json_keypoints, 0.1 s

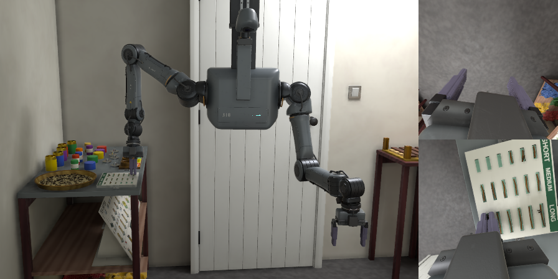R 15 -515 879, 34 5 -94, 12 -99 0, 6. L 502 383 762, 0 0 -100, 0 -100 0, 94. Base. Camera 2040 -65 1439, -98 -4 -19, -4 100 1
{"right": {"points": [-26.1, -521.0, 991.3, 13.4, -502.7, 878.7, 16.6, -528.2, 878.6]}, "left": {"points": [502.3, 382.7, 881.9, 502.3, 325.6, 761.9, 502.3, 439.6, 761.9]}, "base": [0.0, 0.0, 0.000]}

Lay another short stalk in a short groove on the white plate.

{"right": {"points": [-19.2, -534.7, 1003.3, 19.2, -513.7, 890.7, 23.9, -541.1, 890.6]}, "left": {"points": [502.4, 382.7, 882.0, 502.4, 325.7, 762.0, 502.4, 439.7, 762.0]}}
